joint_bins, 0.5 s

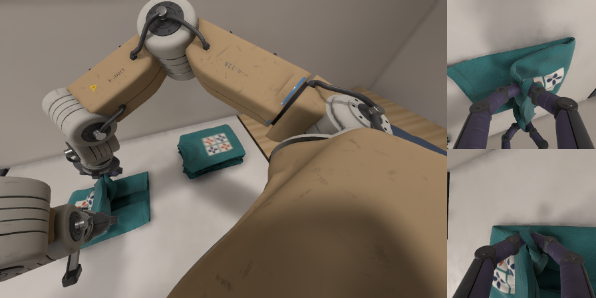R joints 110 1 -119 88 -50 -14 -53, 533 -37 83, 55 17 -82, -49 -72 -48, 1, tips 0 1 145, 0 19 145. L joints 115 -10 -112 110 -73 -13 81, 398 40 77, 50 0 -87, 53 79 31, 1, tips 0 10 146, 0 -7 145. Torso joints 432. Base. Head -54 49. Camera 73 -64 497, 38 -53 -76, -81 -58 0

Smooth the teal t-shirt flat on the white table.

134 113 135 97 126 146 121 0 128 128 128 128 128 128 145 165 128 140 144 141 103 0 128 128 128 128 128 128 127 128 128 128 128 128
